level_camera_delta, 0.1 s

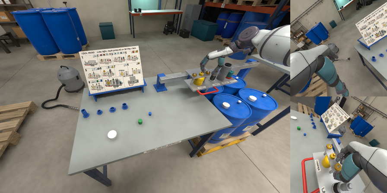R 441 393 664, 0 100 0, -87 0 50, 39, tips 22 28 153, 34 88 154, 9 88 154. L -648 214 267, 0 100 1, 25 1 -97, 119, tips 21 14 152, 30 -130 154, 6 -130 154. Base. Head -14 44. Camera 648, 0 69 72, 100 0 0

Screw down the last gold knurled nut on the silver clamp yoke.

R500501500500500500499t500501500i500501501 L500500500t500500500 B500500500
